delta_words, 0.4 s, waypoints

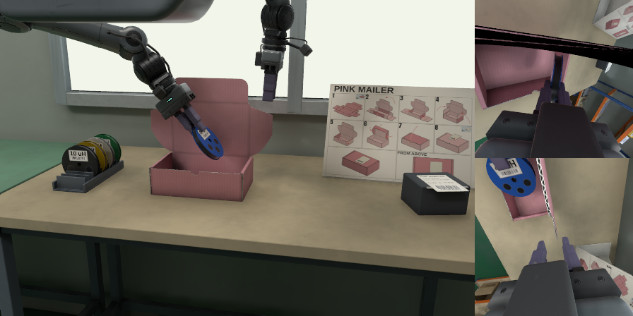R 87 178 1213, -8 100 2, 20 0 98, 34. L -107 265 1171, 61 78 -13, 76 -62 -20, 14. Base. Camera 1285, 0 28 96, 100 0 0

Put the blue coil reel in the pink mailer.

R right 0 tipaway 0 L right 46 down 72 near 3 tipnear 1 ccw 2 tipright 1 close 6 B500500500
